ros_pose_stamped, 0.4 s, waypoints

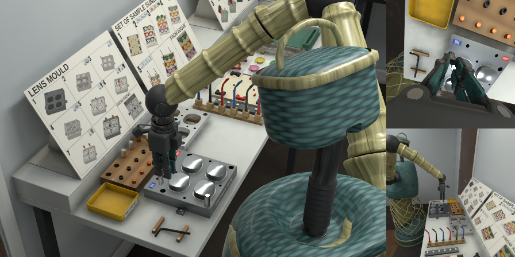R 670 7 121, 0 0 -100, 61 -79 0, 15. Base. Camera -404 477 1115, 72 -37 -59, -47 -88 -1
pose: {position: {x: 0.6699, y: 0.0066, z: 0.1212}, orientation: {x: -0.946, y: -0.324, z: -0.002, w: 0.000}}
gripper: {position: 0.0150}
base: {forward: 0.0000, left: 0.0000, turn_left: 0.000}

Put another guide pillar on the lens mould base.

pose: {position: {x: 0.6648, y: 0.0043, z: 0.1040}, orientation: {x: -0.946, y: -0.324, z: 0.000, w: 0.000}}
gripper: {position: 0.0002}
